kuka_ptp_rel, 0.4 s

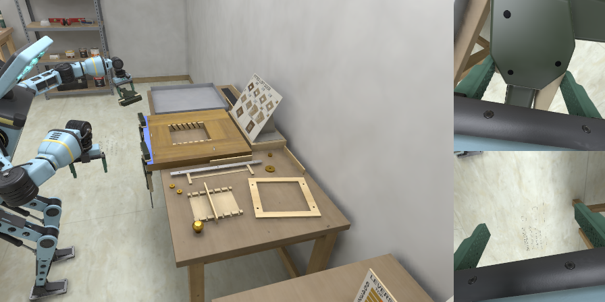R joints 123 67 -82 125 97 -98 -31, 411 -306 938, 0 0 -100, 100 -1 0, 110. L joints 132 46 -104 39 103 -84 -83, 653 535 943, 16 -4 -99, -95 -26 -14, 82. Torso joints 358. Base. Camera 551 -1441 1712, 33 77 -54, 93 -37 4

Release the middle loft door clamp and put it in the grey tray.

R: PTP_REL {A1 0.00, A2 0.12, A3 0.02, A4 0.09, A5 0.01, A6 0.02, A7 -0.03}
L: PTP_REL {A1 0.13, A2 0.23, A3 -0.03, A4 0.52, A5 -0.08, A6 0.04, A7 0.29}
L: GRIP(72.3)
SET_base({forward 33.5, left 25.6, turn_left -1.65})
